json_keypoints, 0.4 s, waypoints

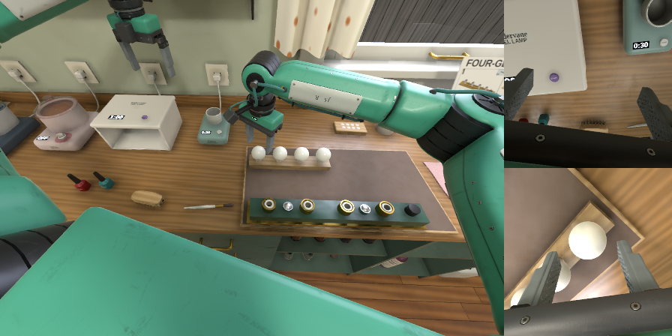R 515 135 965, 1 0 -100, 36 93 0, 60. L 555 468 1119, 0 0 -100, 0 -100 0, 110. Base. Camera 126 27 1367, 58 20 -79, 32 -95 0
{"right": {"points": [514.8, 135.3, 1085.5, 501.0, 97.7, 965.5, 530.0, 172.3, 965.5]}, "left": {"points": [555.7, 468.7, 1239.1, 555.4, 403.4, 1119.2, 555.4, 533.4, 1119.0]}, "base": [0.0, 0.0, 0.000]}

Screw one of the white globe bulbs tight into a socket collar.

{"right": {"points": [512.4, 136.6, 1034.4, 498.5, 99.0, 914.5, 527.4, 173.6, 914.4]}, "left": {"points": [555.8, 468.4, 1239.1, 555.5, 403.3, 1119.1, 555.5, 533.3, 1119.0]}, "base": [0.1, 0.0, 0.000]}
